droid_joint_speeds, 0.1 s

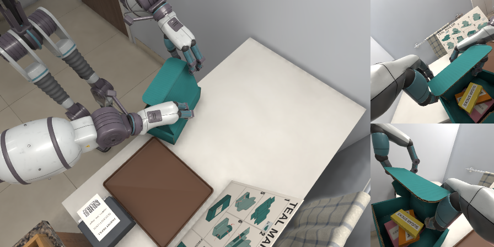R joints 76 47 -82 106 61 -20 29, 671 11 119, 2 50 -87, 74 57 35, 50, tips 22 23 153, 30 93 155, 6 93 154. L joints 30 27 -17 133 13 -82 25, 622 155 195, 28 -5 -96, -95 14 -29, 40, tips 22 -28 153, 30 -88 155, 6 -88 154. Torso joints 514. Base. Camera 915 -289 820, -25 37 -89, 83 55 0

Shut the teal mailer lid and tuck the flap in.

[0.00, -0.11, 0.06, -0.08, -0.05, -0.06, 0.07, 0.60, 0.000, 0.000, 0.000, 0.000, 0.000, 0.000, 0.000, 0.000, 0.000, 0.05, 0.09, 0.11, -0.11, 0.25, 0.13, -0.11, 0.73, 0.000, 0.000, 0.000, 0.000, 0.000, 0.000, 0.000, 0.000, 0.000, 0.000, 0.000, 0.000, 0.00]
